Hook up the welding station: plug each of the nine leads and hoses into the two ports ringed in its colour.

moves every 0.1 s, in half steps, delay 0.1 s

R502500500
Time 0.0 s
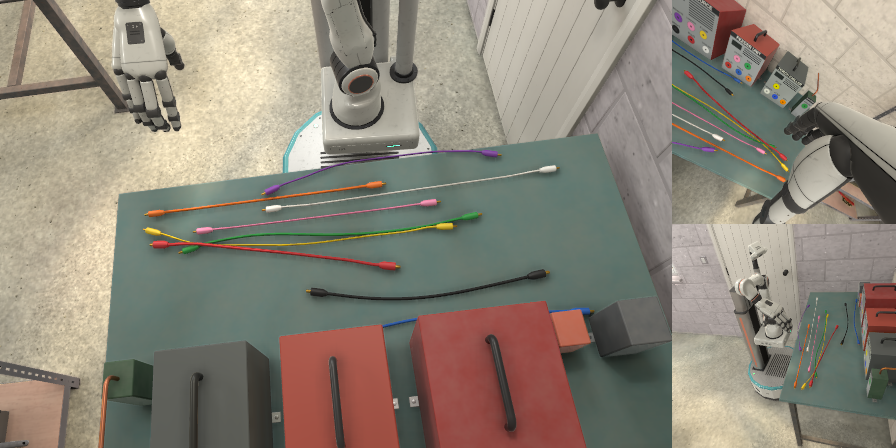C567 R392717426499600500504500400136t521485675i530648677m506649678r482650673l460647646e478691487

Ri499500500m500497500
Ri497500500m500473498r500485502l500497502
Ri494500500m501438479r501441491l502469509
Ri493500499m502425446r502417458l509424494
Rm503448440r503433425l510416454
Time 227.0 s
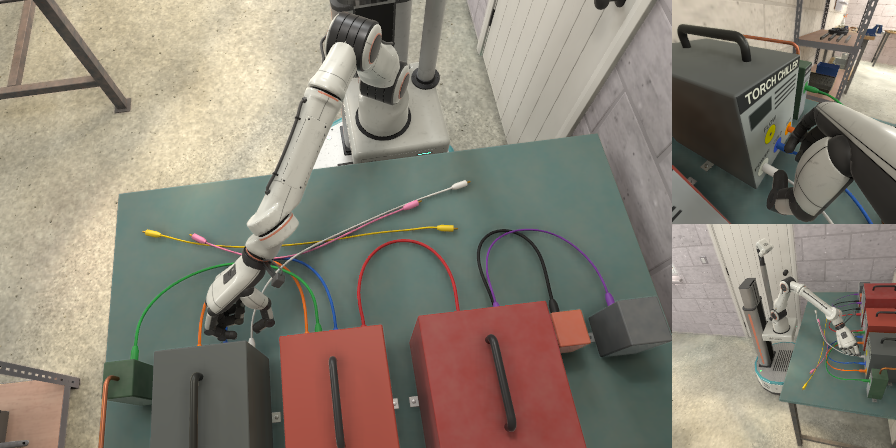C567 R427778306514585450405499470019t524539655i524595656m509562605r486557594l469556584e492702441

R497478512500482500500
R499478510502482500500
R499474512502478500500
R498470516500472500500
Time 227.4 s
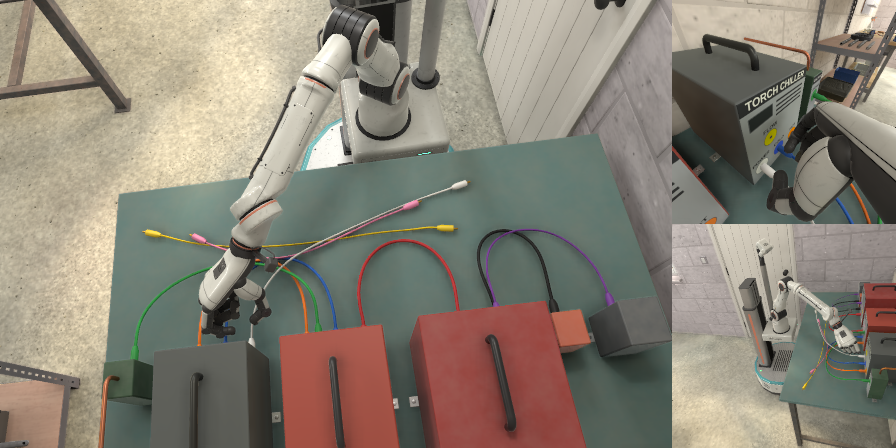C567 R427773308521586454410499456019t524539655i524595656m509562605r486557594l469555584e490700444

R496466519500468500500
R496464517502466500500
R497466514500470500500
R499472512500474500500
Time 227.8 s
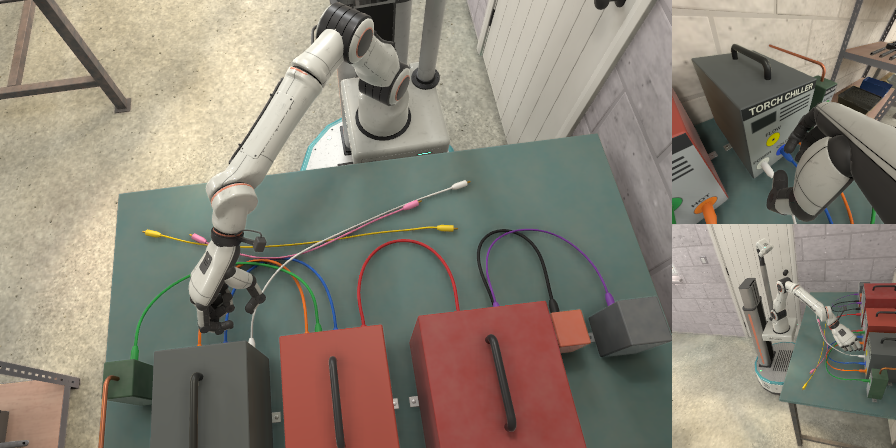C567 R426766312531587461423499437018t524539655i524595656m509562605r486557594l469555584e487700446

R499478512500480500500
R499486510500486500500
R501492506500492500500
hold
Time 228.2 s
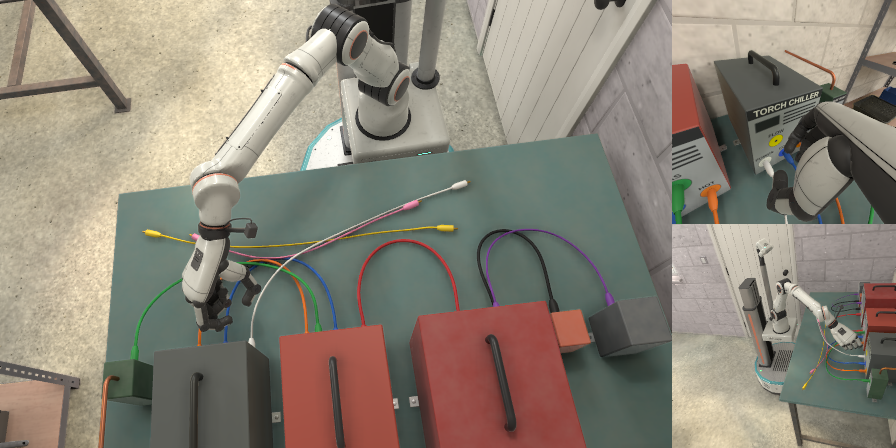C567 R426763314535587465432498427018t524539655i524595656m509562605r486557594l469555584e485701446

hold
hold
B497496500
B491485500
R498496504 B483471500
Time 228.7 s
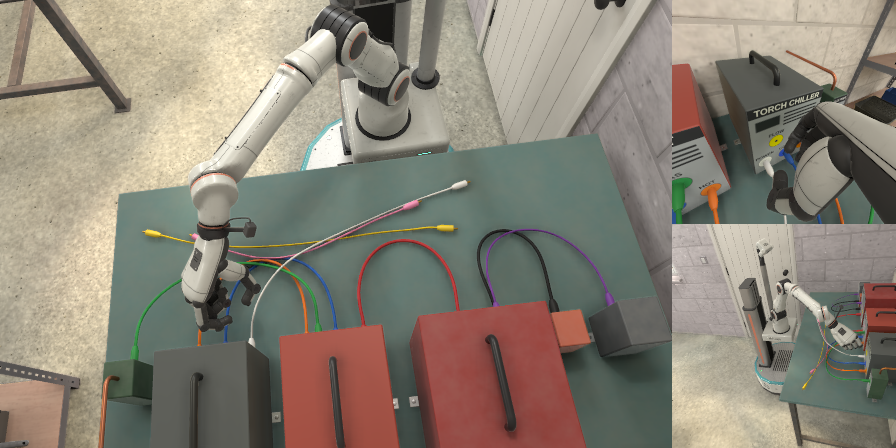C567 R425763314535587466432499427018t524539655i524595656m509562605r486557594l469555584e482701447

B476460500
B472455500
B473455500
B476461500
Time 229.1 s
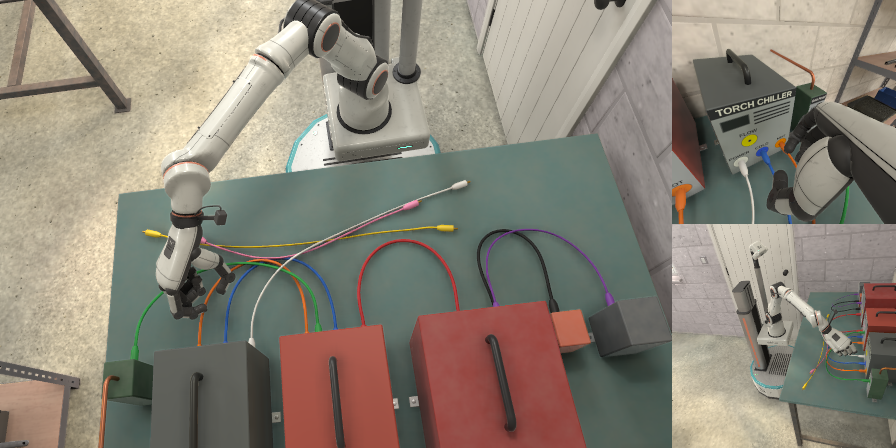C567 R409762322535587466432498427018t524539655i524595656m509562605r486557594l469555584e467701454

B482470500
B490484500
hold
hold
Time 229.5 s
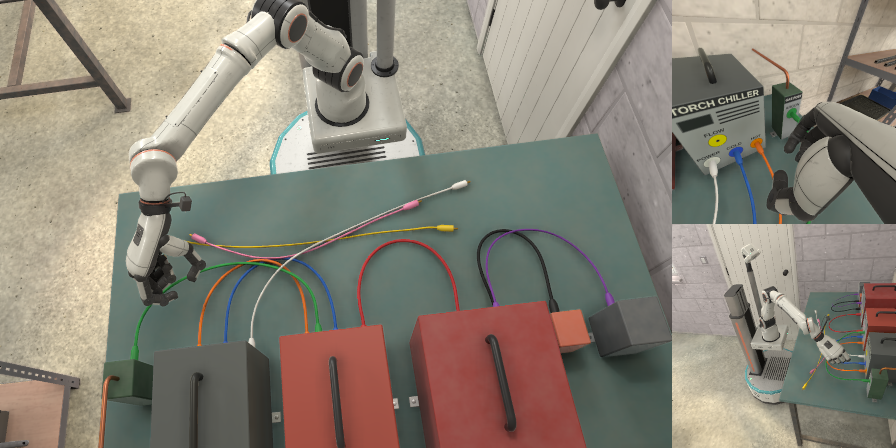C567 R394762328536587465432499427018t524539655i524595656m509562605r486557594l469555584e453701460

hold
hold
hold
hold
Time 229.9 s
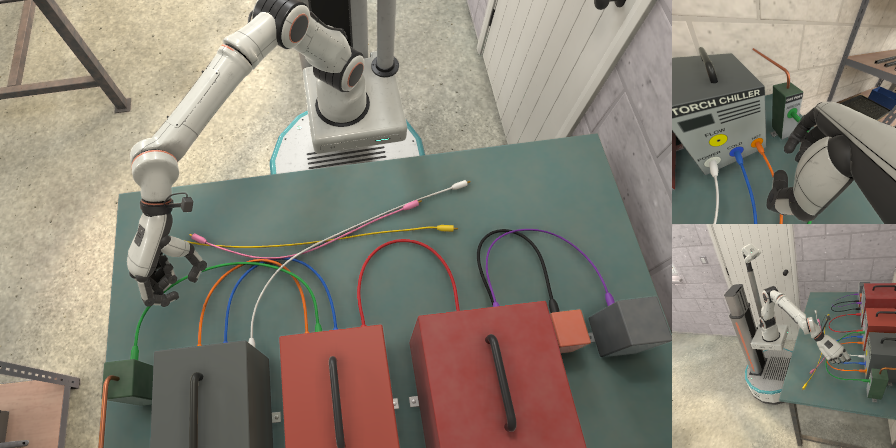C567 R395762327535587466432499427018t524539655i524595656m509562605r486557594l469555584e453701459

hold
R519500510500496500500
R542502520500492500500
R563504530500486500500
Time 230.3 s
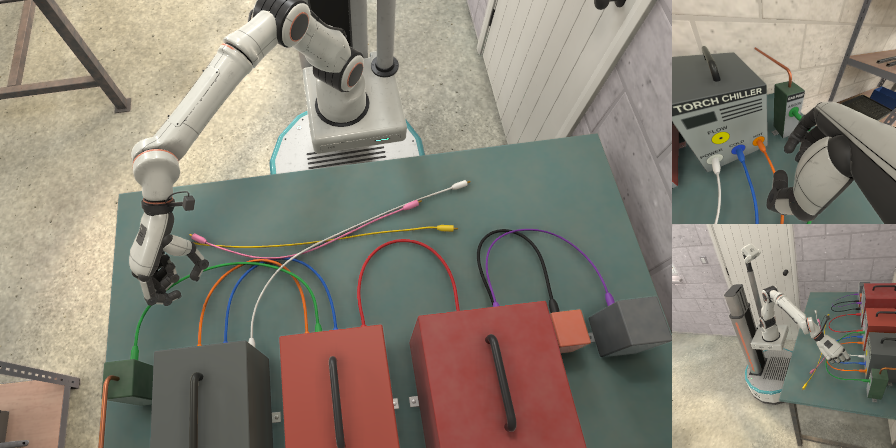C567 R399763329536587467434499425018t524539655i524595656m509562605r486557594l469555584e455700462

R578508538500482500500
R589510543500480500500
R595510545502480500500
R595510547502478500500
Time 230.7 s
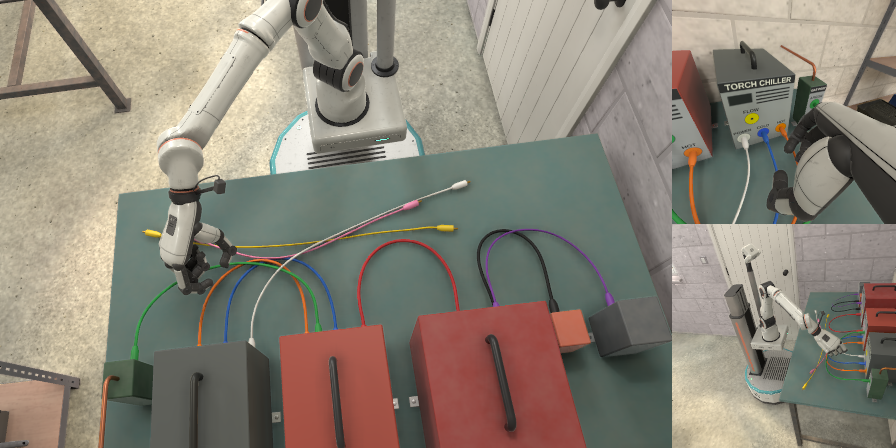C567 R415765337539587471444498417018t524539655i524595656m509562605r486557594l469555584e461696468

R595510547502476500500
R595510547502476498500
R597510545502476498500
R595510545502476500500
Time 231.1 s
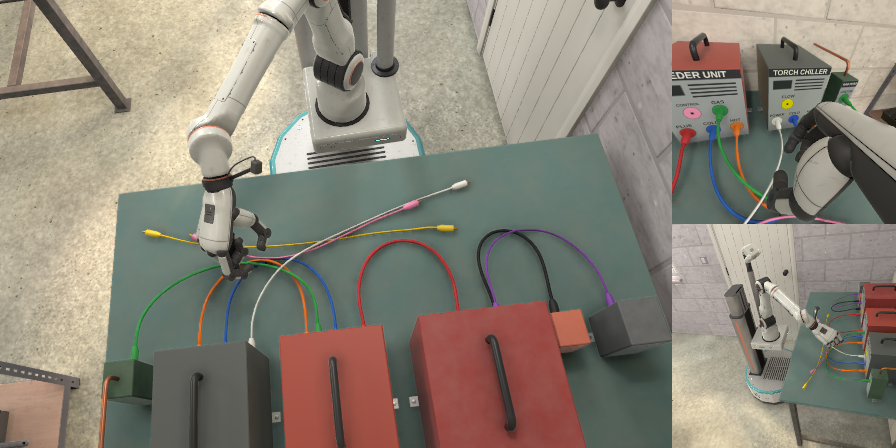C567 R435768347543588478458498409018t524539655i524595656m509562605r486557594l469555584e469692478

R595510545502474500500
R595510545502474498500
R595512545502476498500
R595512545502476498500
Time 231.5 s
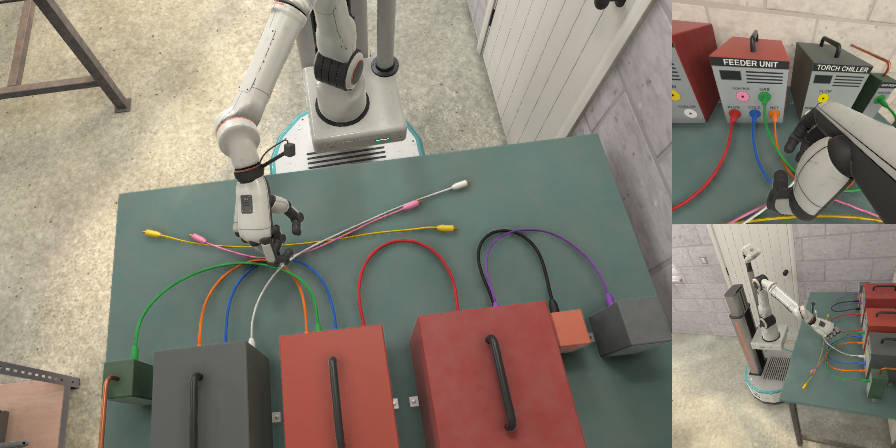C567 R459771358546588487476498403018t524539655i524595656m509562605r486557594l469555584e476691489

R595510545502476498500
R595510545502476500500
R595510545500476500500
R595512545500476498500
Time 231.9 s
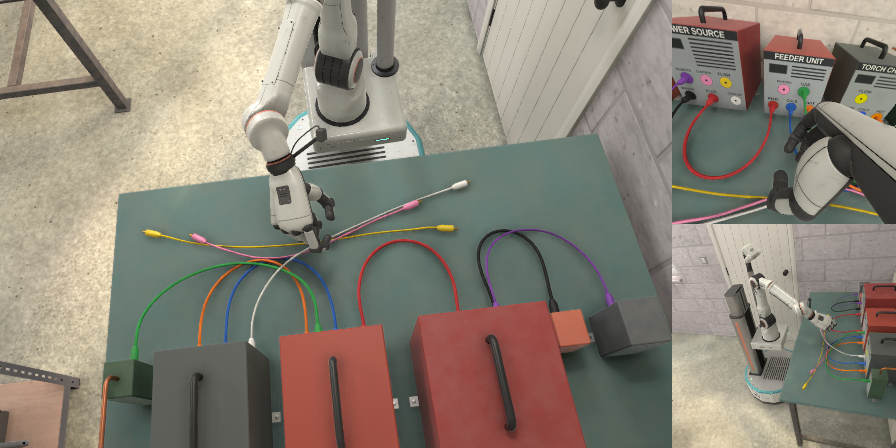C567 R480774368547588495493498400018t524539655i524595656m509562605r486557594l469555584e480691498

R595512545502476498500
R595510545502476498500
R595510545502476498500
R595510545502476498500
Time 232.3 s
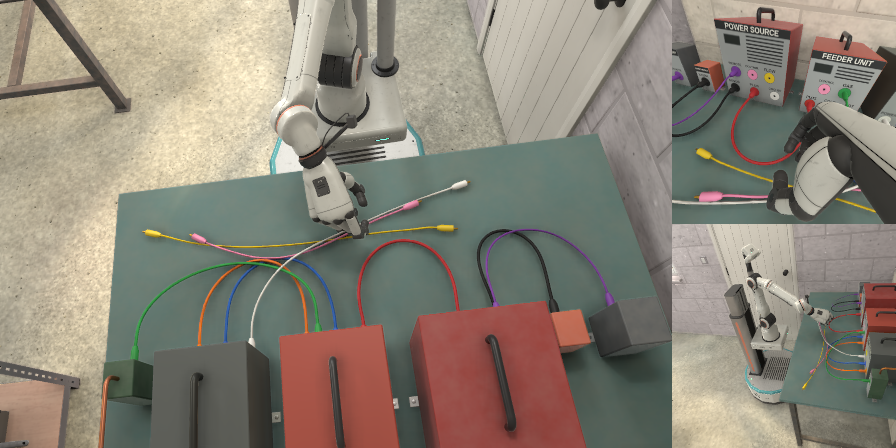C567 R498776377547588503509498400018t524539655i524595656m509562605r486557594l469555584e480691503

R595510545500476500500
R595512545500476500500
R595510543502478498500
R595512545502478498500
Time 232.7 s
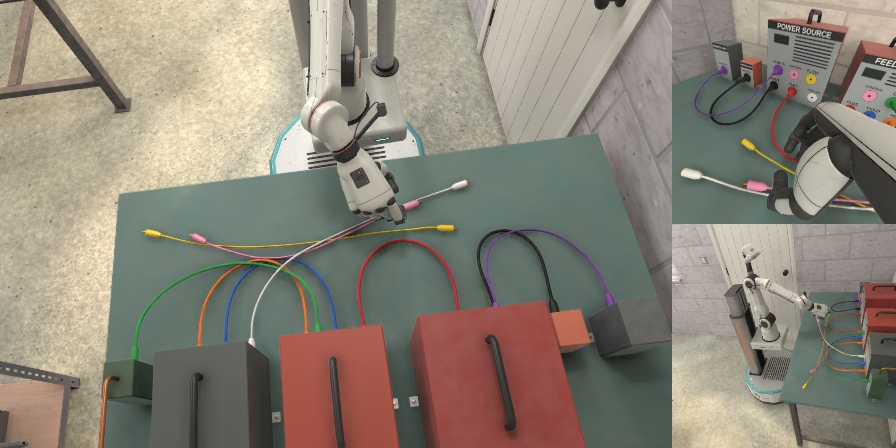C567 R518779387544589511526499403018t524539655i524595656m509562605r486557594l469555584e479692508

R593510545500478498500
R591510543500478498500
R586514540500480498500
R574520533500484498500
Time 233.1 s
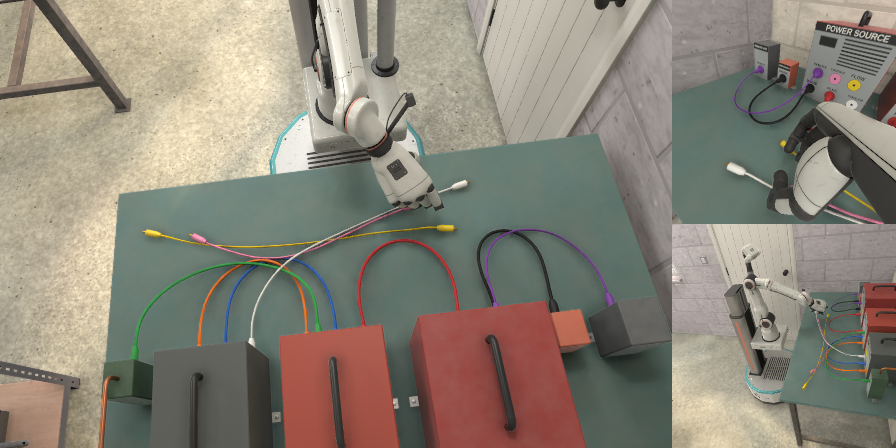C567 R539782397542589518541499409018t524539655i524595656m509562605r486557594l469555584e476692509

R555526525502488498500
R531528513502492498500
R513526505
R502516500
